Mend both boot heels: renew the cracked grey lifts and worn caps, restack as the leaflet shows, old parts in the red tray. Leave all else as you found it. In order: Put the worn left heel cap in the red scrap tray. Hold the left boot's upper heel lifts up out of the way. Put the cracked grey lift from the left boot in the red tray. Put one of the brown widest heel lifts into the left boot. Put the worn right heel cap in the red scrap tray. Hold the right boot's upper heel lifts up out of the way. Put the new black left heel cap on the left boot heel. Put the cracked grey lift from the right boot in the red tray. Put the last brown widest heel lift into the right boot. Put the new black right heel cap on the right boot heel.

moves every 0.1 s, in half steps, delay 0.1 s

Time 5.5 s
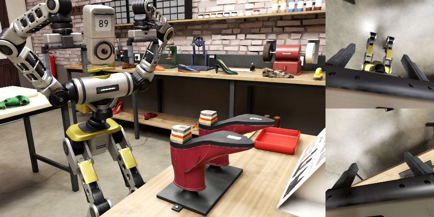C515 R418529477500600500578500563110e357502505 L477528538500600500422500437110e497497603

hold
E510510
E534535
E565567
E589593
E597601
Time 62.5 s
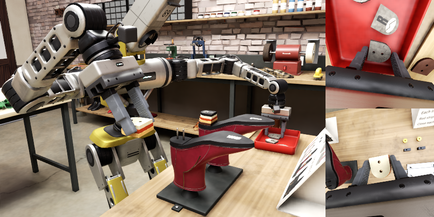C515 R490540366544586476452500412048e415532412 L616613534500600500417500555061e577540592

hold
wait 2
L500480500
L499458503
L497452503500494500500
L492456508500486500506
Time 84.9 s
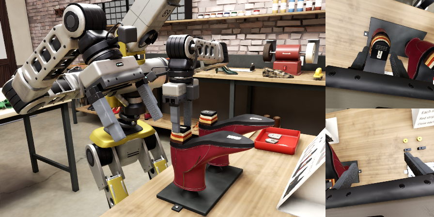C515 R490540366545586476452500412110e415532412 L511563427500600500555500584051e543519491

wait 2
L500478500
L499452503500500500540
L503428512500500500540
L511416521500500500540
L522420530500500500523
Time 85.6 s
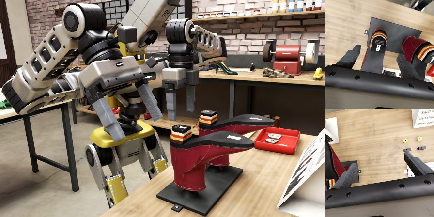C515 R490540365545586476452500412110e415532412 L512551429500600500555500584096e542515492

L527436536e519458529
L522458530e516462528
L515478520e511474519
L508492509
hold
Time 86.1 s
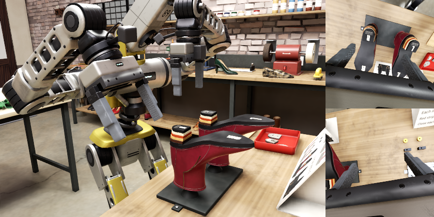C515 R490540366545586476452500412110e415532412 L517539436500600499555500584110e546505498

L500500500
hold
hold
hold
hold
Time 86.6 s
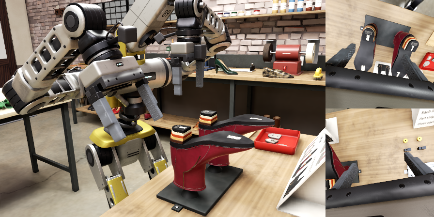C515 R490540366545586476452500412110e415532412 L517538436500600500555500584110e546505499

hold
hold
hold
hold
hold
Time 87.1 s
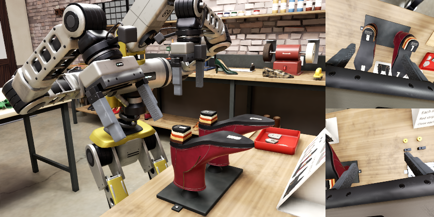C515 R490540366545586476452500412110e415532412 L517538436500600500555500584110e546505499

done
